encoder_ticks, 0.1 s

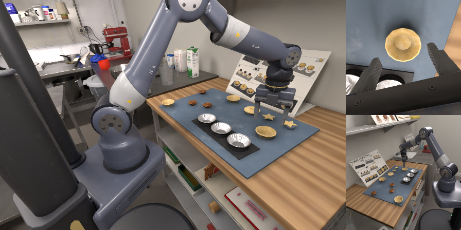R joints 46 46 69 0 66 -44, 433 -381 89, 0 0 -100, -3 -100 0, 77. Torso joints 517. Base. Camera -183 -424 437, 68 54 -49, 58 -81 -9
2566,2567,2829,2047,2797,1547,77,517,0,0,2048

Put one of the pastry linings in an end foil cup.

2566,2573,2835,2047,2785,1547,77,517,0,0,2048
